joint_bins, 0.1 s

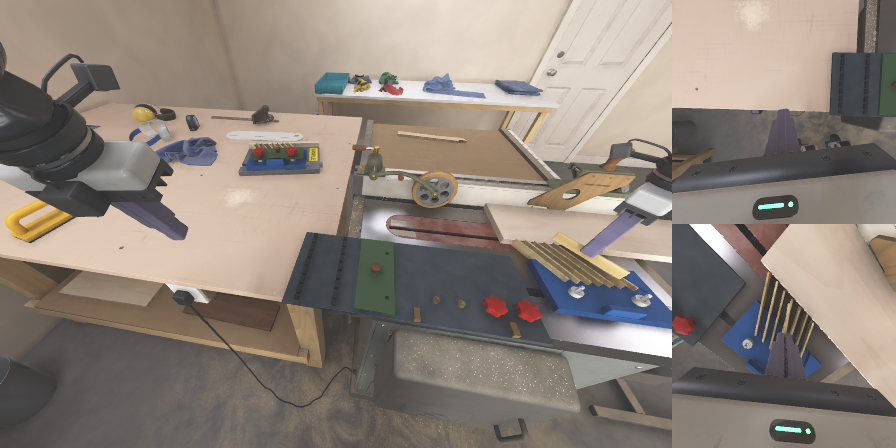R joints 85 71 -77 69 86 -97 -31, 465 -559 997, 0 1 -100, 47 -88 -1, 3. L joints 98 64 -70 127 93 -101 63, 408 260 1114, 31 0 -95, 0 -100 0, 0. Torso joints 402. Base. Head 0 44. Camera 152 0 1375, 72 0 -69, 0 -100 0

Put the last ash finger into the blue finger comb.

130 123 130 103 123 128 116 1 128 128 128 128 128 128 128 1 128 128 128 128 128 128
